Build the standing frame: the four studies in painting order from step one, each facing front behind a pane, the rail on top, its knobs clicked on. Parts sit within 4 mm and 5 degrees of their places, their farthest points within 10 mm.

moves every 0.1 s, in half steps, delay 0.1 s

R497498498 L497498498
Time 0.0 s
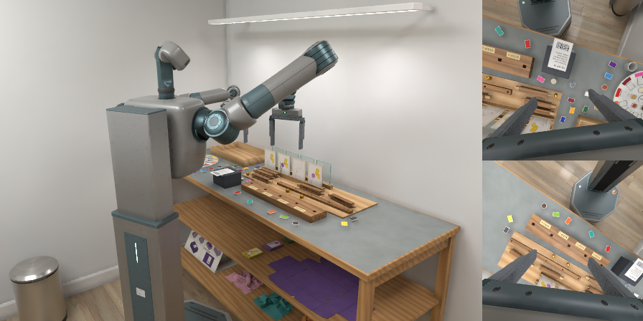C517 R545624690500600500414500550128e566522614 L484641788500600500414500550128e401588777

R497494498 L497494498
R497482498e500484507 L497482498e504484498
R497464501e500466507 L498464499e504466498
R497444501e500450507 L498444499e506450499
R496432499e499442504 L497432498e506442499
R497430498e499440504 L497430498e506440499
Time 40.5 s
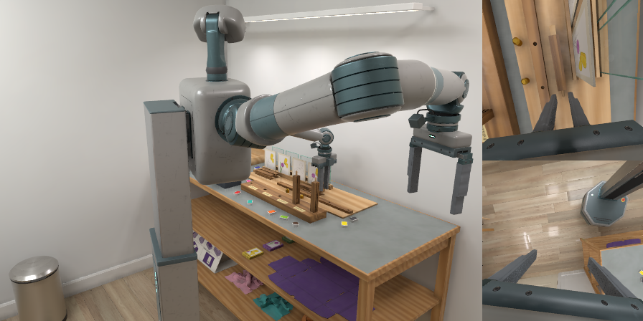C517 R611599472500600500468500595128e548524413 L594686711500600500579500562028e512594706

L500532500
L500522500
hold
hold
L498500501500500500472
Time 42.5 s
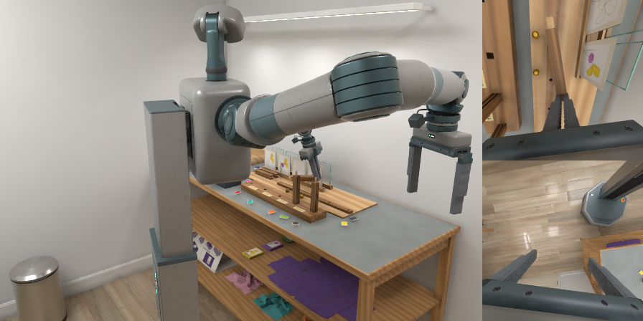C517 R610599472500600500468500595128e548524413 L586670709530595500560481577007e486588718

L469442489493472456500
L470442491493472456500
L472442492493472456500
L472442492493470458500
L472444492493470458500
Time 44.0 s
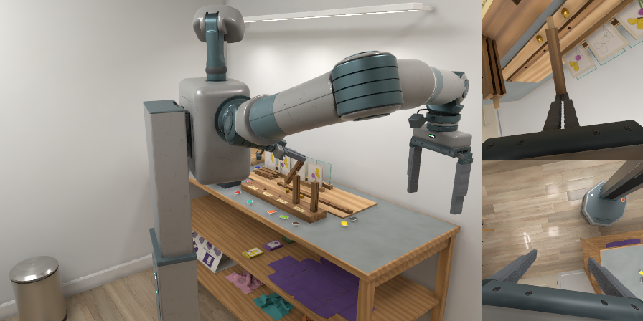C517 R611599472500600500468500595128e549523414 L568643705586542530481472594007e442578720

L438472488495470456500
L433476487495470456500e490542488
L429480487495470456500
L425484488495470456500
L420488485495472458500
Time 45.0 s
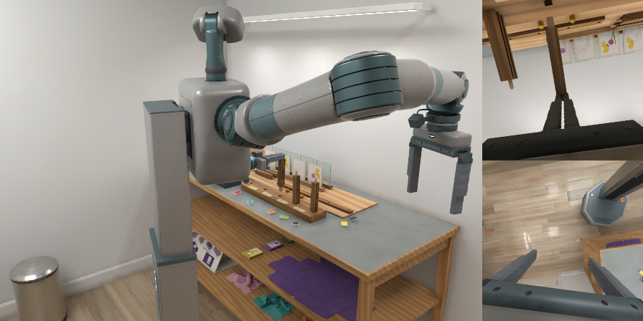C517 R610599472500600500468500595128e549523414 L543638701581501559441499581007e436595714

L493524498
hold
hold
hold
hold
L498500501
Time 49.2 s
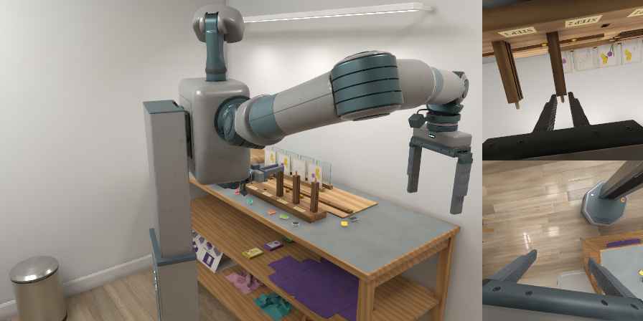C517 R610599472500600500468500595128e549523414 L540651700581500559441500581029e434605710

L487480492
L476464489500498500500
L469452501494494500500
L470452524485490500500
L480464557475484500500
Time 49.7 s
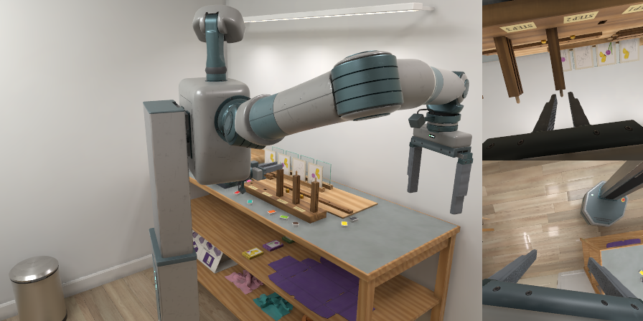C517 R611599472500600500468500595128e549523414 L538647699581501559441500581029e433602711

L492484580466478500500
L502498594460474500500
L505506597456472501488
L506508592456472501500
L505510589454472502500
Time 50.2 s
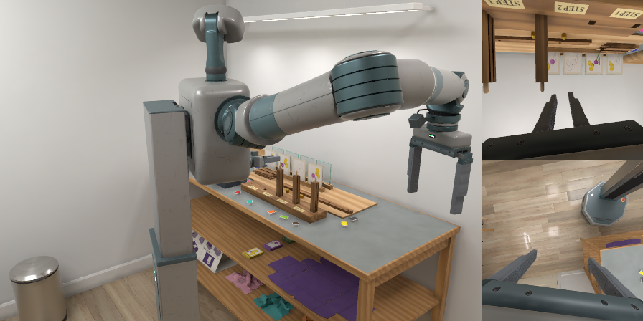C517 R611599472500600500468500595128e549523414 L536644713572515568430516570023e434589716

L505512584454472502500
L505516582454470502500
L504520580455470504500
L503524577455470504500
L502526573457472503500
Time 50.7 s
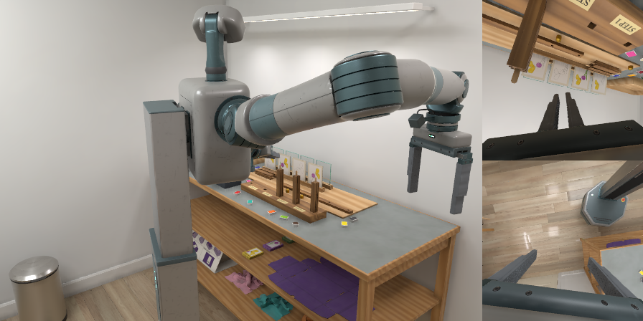C517 R610599472500600500468500595128e549523414 L538647730558537573419534547017e436579719

L502530566456472501500
L502532560456472501500
L501532556454472502500
L500536554454472502500
L502538554454472502500
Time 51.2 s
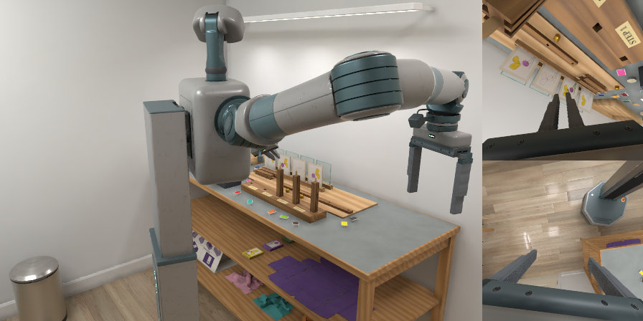C517 R610599472500600500468500595128e549523414 L539653744543559568411542519017e438574720

L502542552454472502500
L503544551454472502500
L502548554456472501500
L504550553456472501500e529538499
L505552555456470501500e537546499
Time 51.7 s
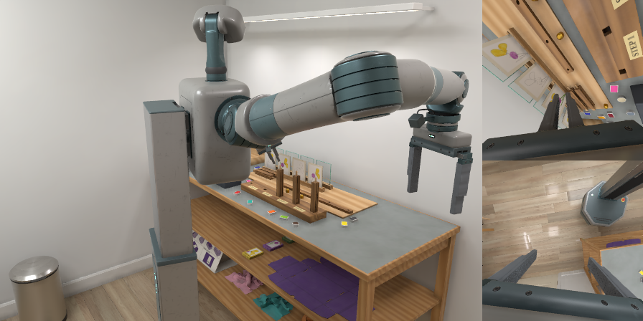C517 R610599472500600500468500595128e549523414 L539662755530579554410542489017e440576720

L505554555456470501500
L505556557456472501500
L506558561456472501500
L508562567456472501500
L511562568458472500500
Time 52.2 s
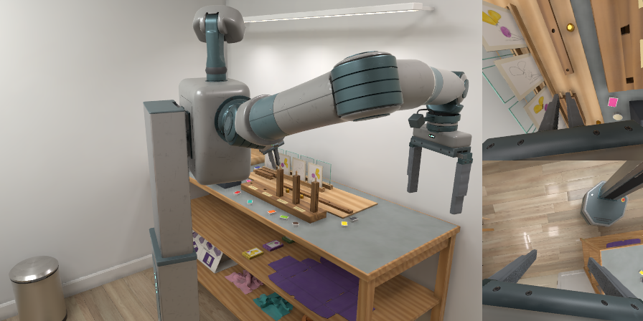C517 R610599472500600500468500595128e549523414 L540673766521592533415533460017e449586720

L508556558465478501500
L506544546473482500500
L503528529
hold
hold
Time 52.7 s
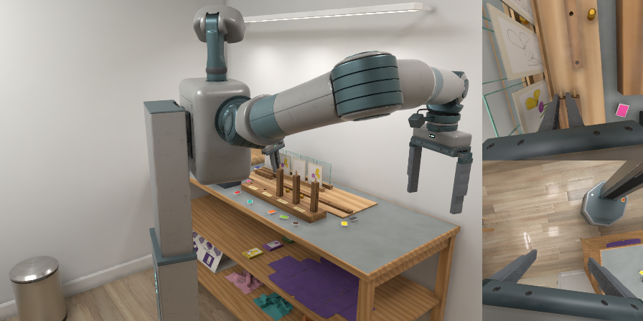C517 R611599472500600500468500595128e548524413 L543683777517598513422521441017e466598717

hold
hold
hold
L504512501
L509526501
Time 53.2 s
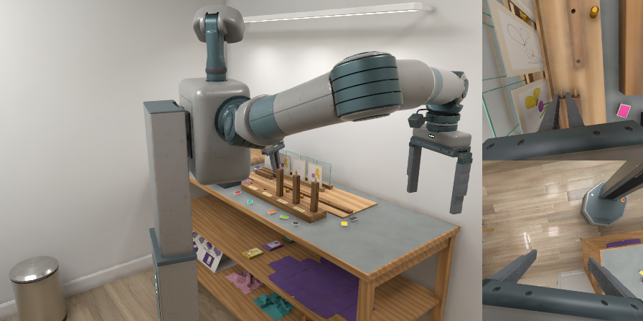C517 R610599472500600500468500595128e548524413 L542684778517598513422521440017e467598717

L513538502
L513540502
L509538503
L507532502
L503520501500500500500
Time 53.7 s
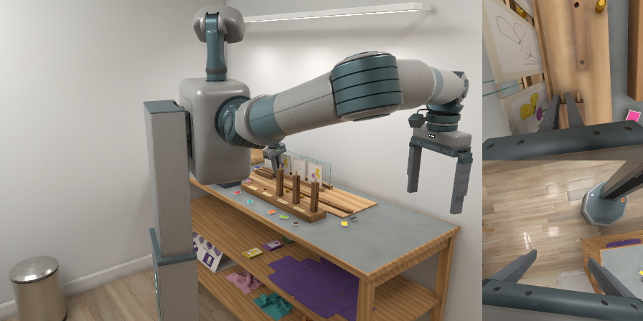C517 R611599472500600500468500595128e548524413 L545691779517598513422521440017e472602715

hold
hold
L497500499500500500483
hold
hold
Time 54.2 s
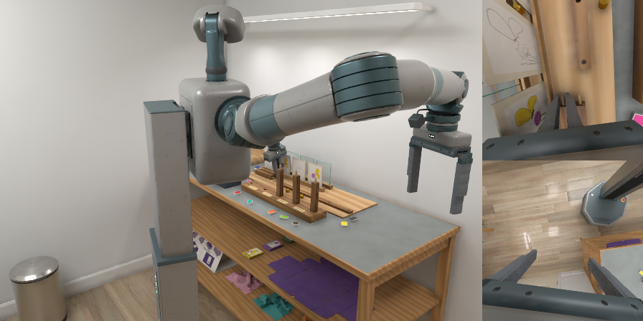C517 R610599472500600500468500595128e548524413 L545693779517598513422521440007e475604714

hold
L499496498
L499476498
L497450499
L492412496
L486386490499498498500
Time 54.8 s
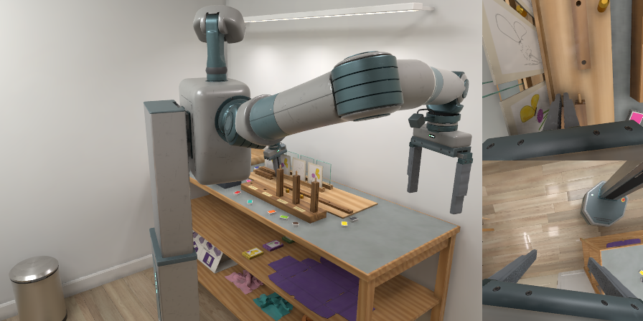C517 R611599472500600500468500595128e548524413 L545689779516598513423521440007e474603715

L484388482498490486500e418438526
L483404478496482474500
L480420475494474462500
L478426471493472456500
L478426471492470454500
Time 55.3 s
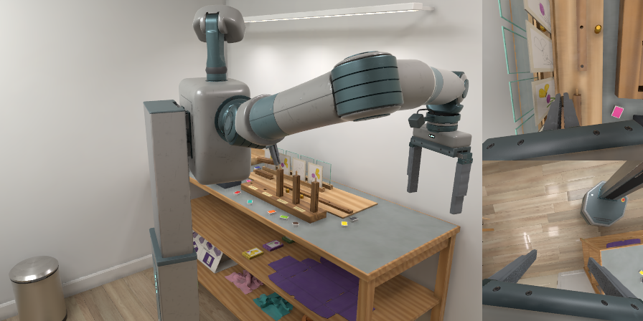C517 R610599472500600500468500595128e548523413 L542671776528595514432530433007e457591719

L480426469492470454500
L482428470492470454500
L482430470492470454500
L485432473492470454500
L484434476491470457500
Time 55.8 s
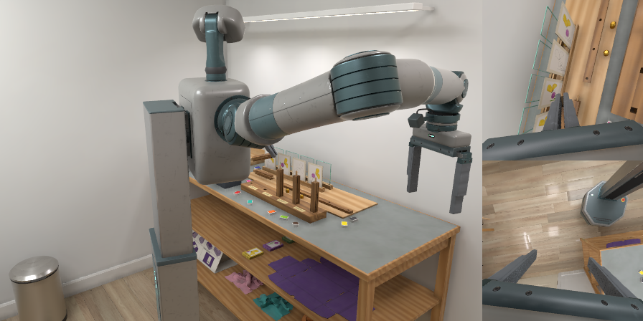C517 R610599472500600500468500595128e549523414 L539657771552583518458543420007e437567721

L481436479493468456500
L478436482493468456500
L474438483494468456500
L474440485494468456500
L474444483494468454500
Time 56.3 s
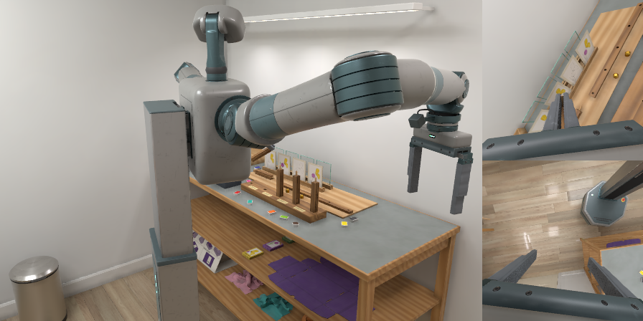C517 R611599472500600500468500595128e549523414 L536645767570566527489547412007e433545719

L474452483493468456500
L476458482493468456500
L475462481493468456500
L470466478495470456500
L464468473495470456500
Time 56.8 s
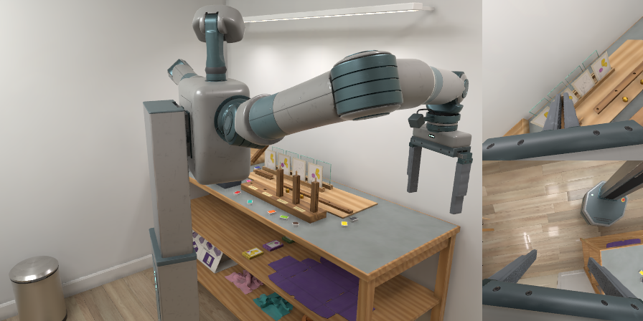C517 R610599472500600500468500595128e549523414 L531637764579545541522541412007e427541716

L457474469495470456500
L452480467495468456500
L449490464495468456500
L446496462495468456500
L443506459495470456500
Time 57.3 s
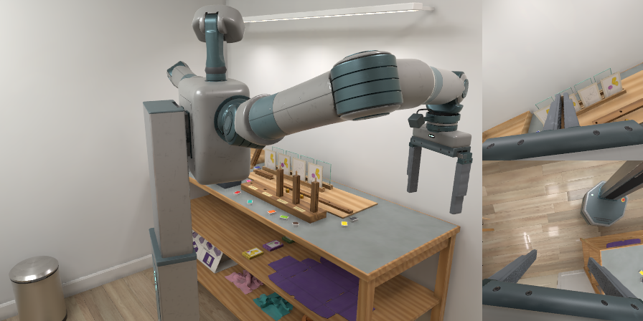C517 R610599472500600500468500595128e549523414 L523633758579523556551527418007e425543716

L440510456495470456500
L436516455495470456500
L436518455494470460500
L446520462496476468500
L462524472498484480500
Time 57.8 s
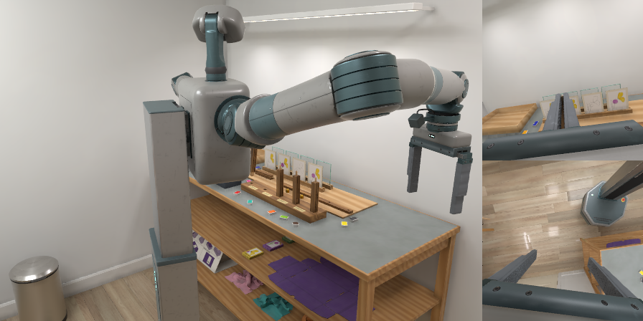C517 R610599472500600500468500595128e549523414 L511636749570505571571506429007e429556719

L478528484
L489532493
L495524497
L497514499499500498500
hold
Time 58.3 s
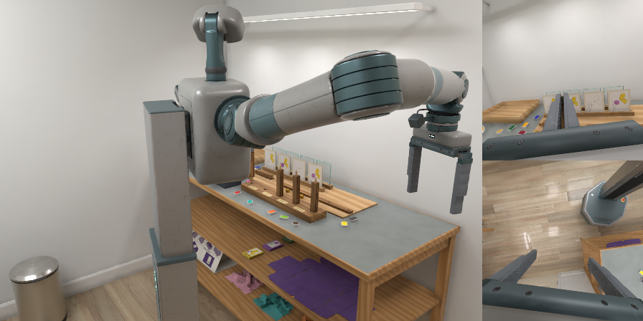C517 R610599472500600500468500595128e549523414 L508641747567500574574501433007e432565719

hold
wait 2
L499502498
L499508498502500499500
L497512499
L497514499
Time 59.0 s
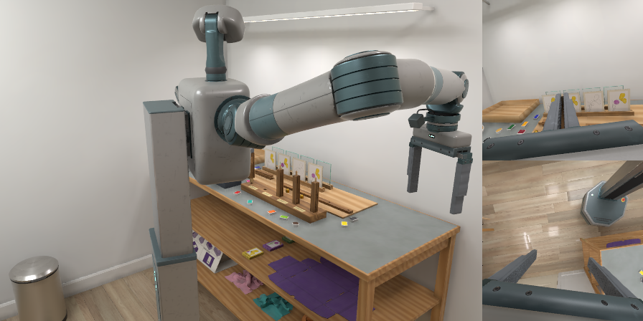C517 R610599472500600500468500595128e549523414 L508642747567500574574500433007e432566719

L497514499
L497514499
L497514499
L497514499
L497520499
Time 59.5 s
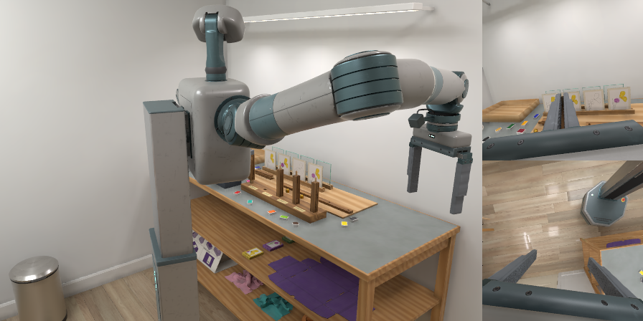C517 R610599472500600500468500595128e549523414 L508645747567499574574500433007e433569719

L498524501
L498530501
L498532501
L497532499
L497530499
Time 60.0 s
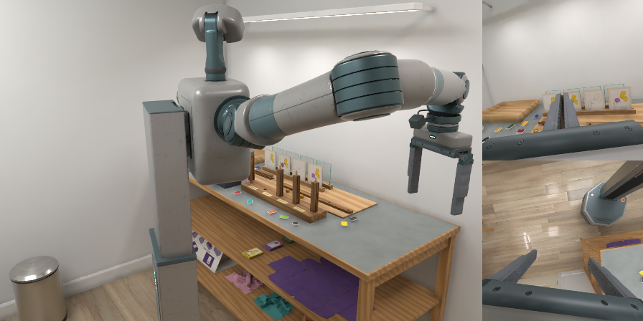C517 R611600471500600500468500595128e549523414 L508646747567497574574501433007e434572719

L497528497
L497528497
L496530495
L496530495
L496530495
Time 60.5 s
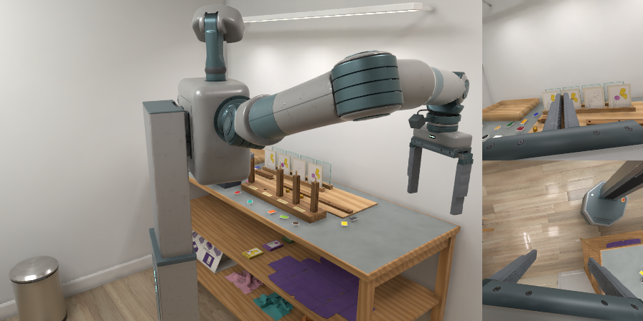C517 R610600471500600500468500595128e549523414 L508649746567497574574501433007e435575719

L494530495
L494528495
hold
L499502503498500501500
hold
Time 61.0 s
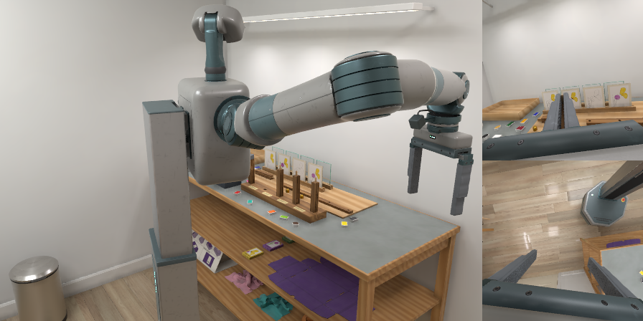C517 R610600471500600500468500595128e549523414 L507650746567496575575501433007e435577719

hold
hold
hold
hold
hold
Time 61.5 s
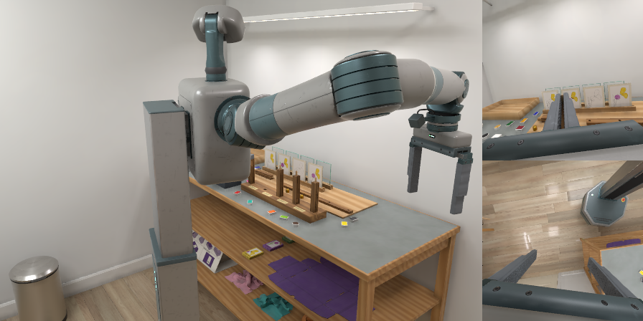C517 R611599472500600500468500595128e549523414 L508651747567497575575500433007e435576719

L498502501502500499515
hold
hold
hold
L497500497
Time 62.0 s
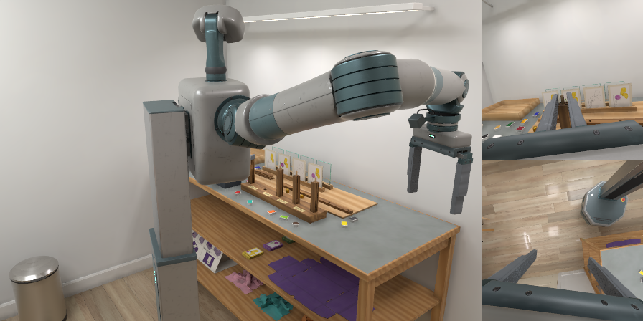C517 R610599472500600500468500595128e549523414 L508651747567496575575501433022e435577719

L491488490
L481470481
L471436469
L468406464
L471382469
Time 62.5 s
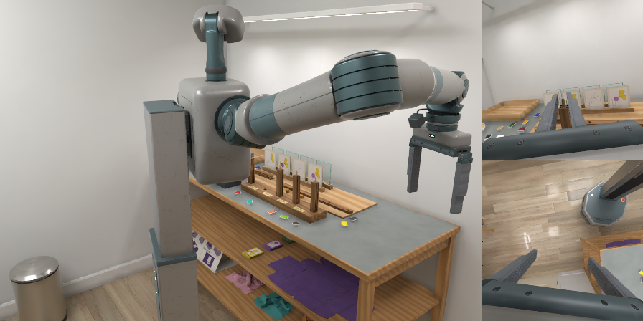C517 R610599472500600500468500595128e549523414 L505645744566496575575501433022e434573719

L483376478
L490390488
L496414493
L497446497
hold
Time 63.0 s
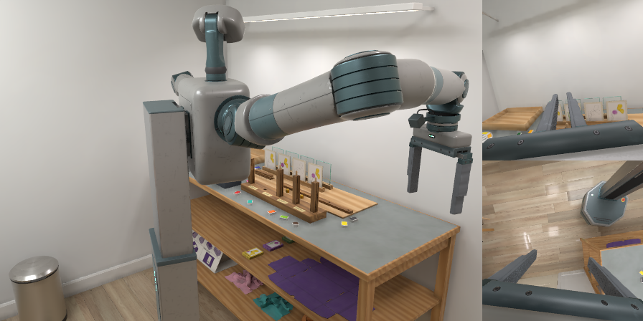C517 R610599472500600500468500595128e549523414 L502625740566496575575501434022e428554718

hold
hold
hold
B500501501
B501506507
B501517517
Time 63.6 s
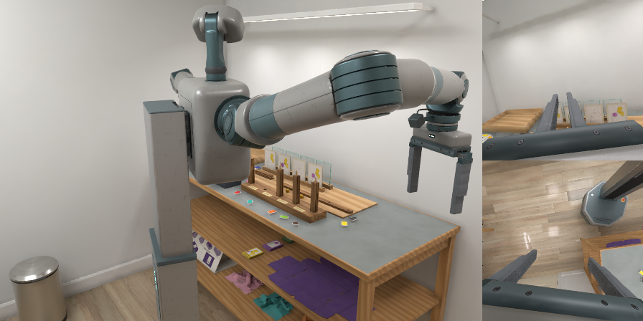C517 R611599472500600500468500595128e549523414 L502623740566496575575501433022e427551718

B502529531
B503542543
B503552554
B503560562
B503565568
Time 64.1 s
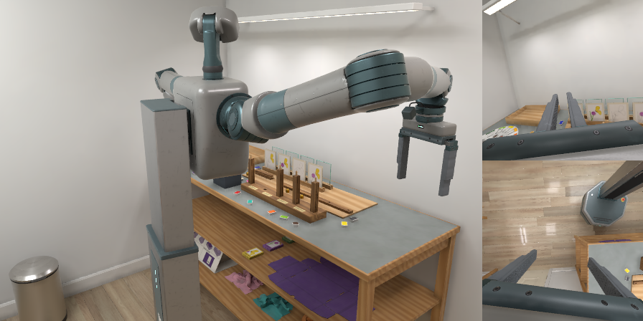C517 R615600505500600500457500590128e561523441 L476622759557496582582501443022e404551728

B503568572
B502568572
B501566571
B502562566
B502556560
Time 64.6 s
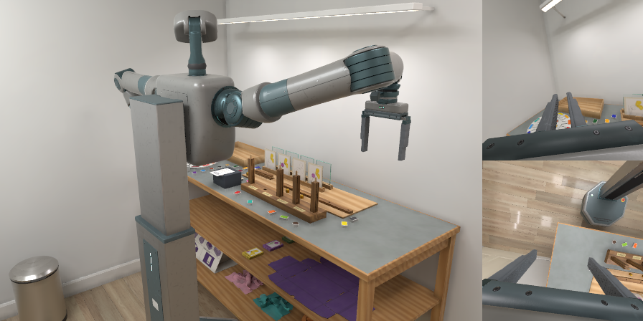C517 R611599576500600500436500577128e574523499 L413623787535496594594501465022e351551739

L500496496500500500500 B503548551
B502537540
B502525527
B501512514
B503507508
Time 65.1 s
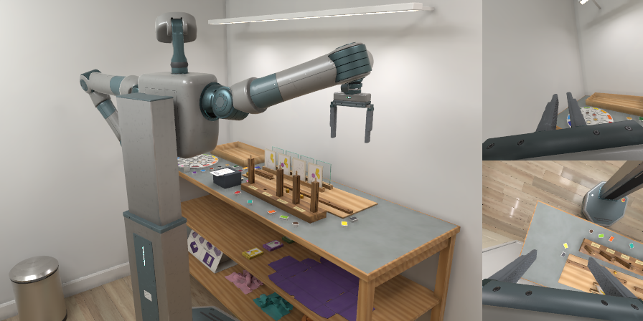C517 R598599622501600499424501565128e575523540 L367623797519496598598500481022e315551739

B508510513
B515520526
B522531539
B528541550
B533549559
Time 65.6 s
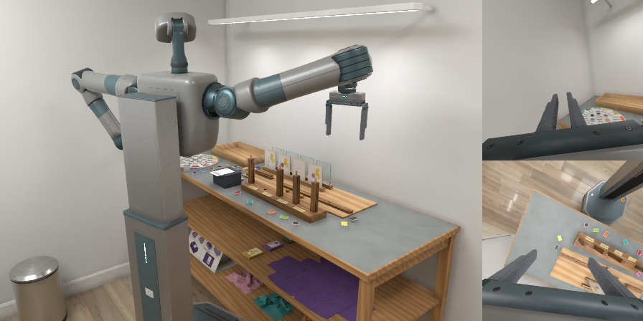C517 R596600641500600501419499559128e578523560 L353621799511496599599501489022e304551739

B535554566
B537556571
B537557572
B537557571
B535554568
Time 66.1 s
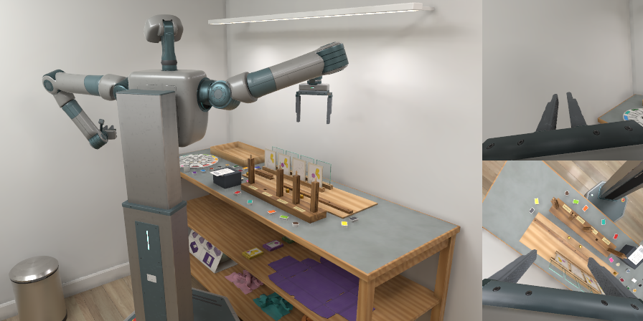C517 R574600712500600500408500539128e577523627 L301623808488496599599501512022e268551737

B532549563
B528543554
B523535544
B517525532
B510514519
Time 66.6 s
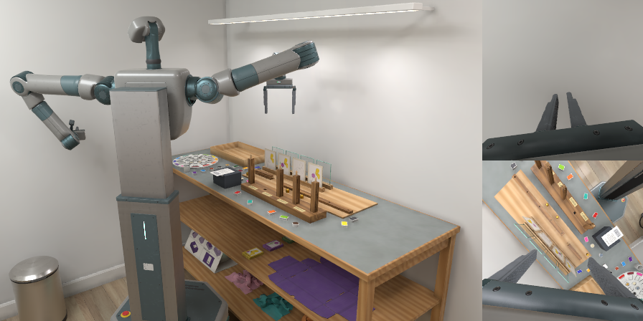C517 R541599767501600500402501519128e562523684 L254623804468496595595500532022e238551727

hold
hold
hold
hold
hold
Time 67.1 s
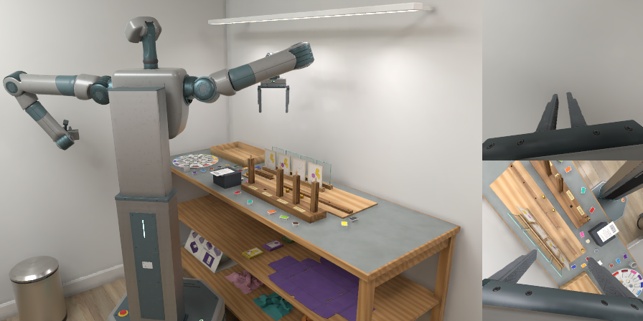C517 R537600774500600500401500515128e559524692 L248622801465496593594501535022e233551725

hold
hold
hold
hold
hold
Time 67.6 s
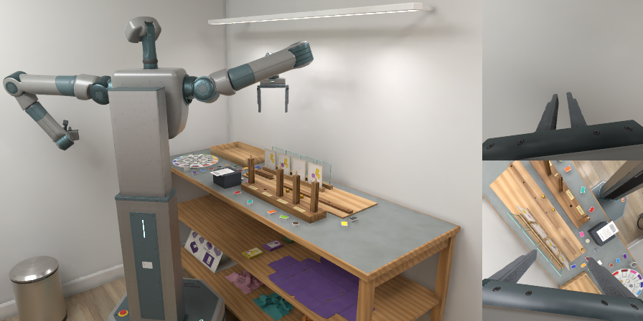C517 R536599774500600500401500515128e559523693 L248623802465496593593501535022e233551725

hold
hold
hold
E492501
E475501
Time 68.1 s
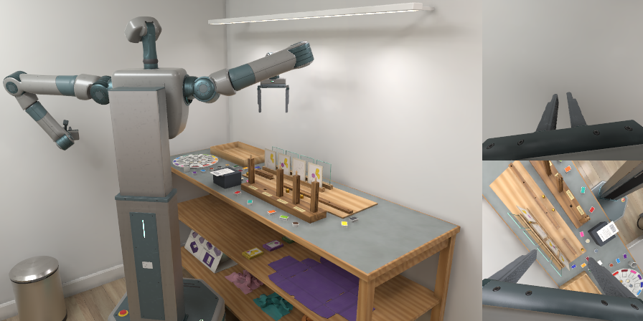C517 R536599774500600500401500515128e559523693 L248623802465496593593501535022e233551725

E450501
E423500
E396500
E372500
E351500
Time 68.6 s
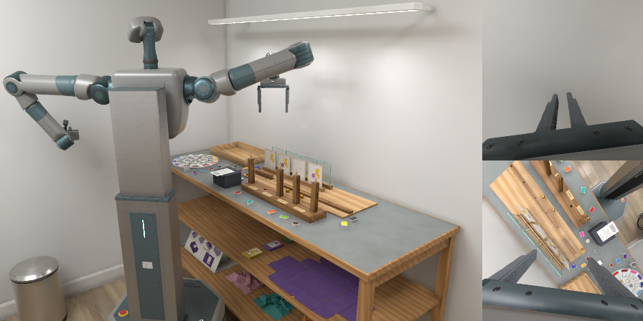C517 R536599774500600500401500515128e559523693 L248623802465496593593501535022e233551725

E335501
E323501
E317501
E315501
E319501
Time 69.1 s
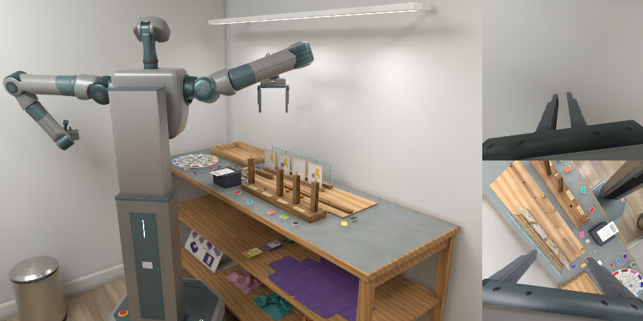C517 R536599774500600500401500515128e559523693 L248623802465496593594501535022e233551725

E328500
E343500
E361500
E384501
E410501
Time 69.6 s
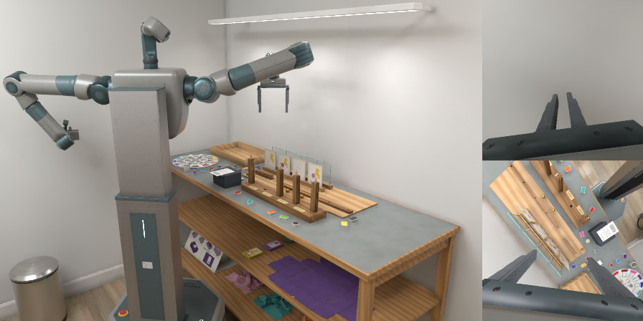C517 R536599774500600500401500515128e559523693 L248623802465496593594501535022e233551725

E439500
hold
hold
hold
hold
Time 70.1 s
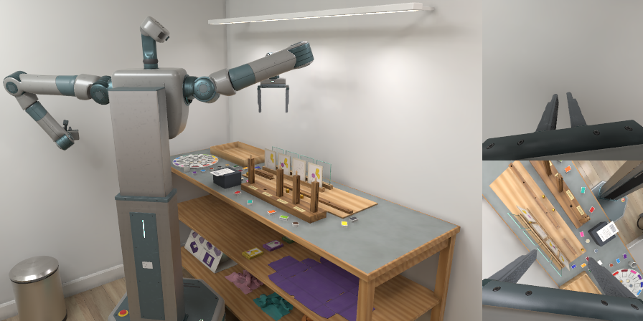C517 R536599774500600500401500515128e559523693 L248623802465496593593501535022e233551725

hold
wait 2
R498514498500508504500
R498532496498516506500
R496552496498528512500
R496566496497538516500
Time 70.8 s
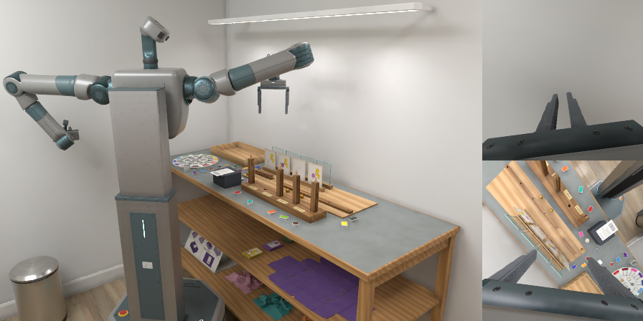C517 R536602774498600500402499520128e560524693 L248623802465496593594501535022e233551725

R496570498497544518500
R494570498495546518500
R494566498495546520500
R494562498495548520460
R494560498495548520460
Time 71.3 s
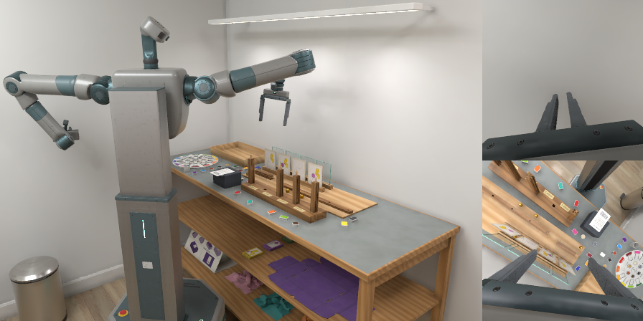C517 R535615774486599499413488548125e562531693 L248623802465496593594501535022e233551725

R494558498495548518460
R494556500495548518460
R494554500495548518461
R496554500495548520500
R496552500497548520500
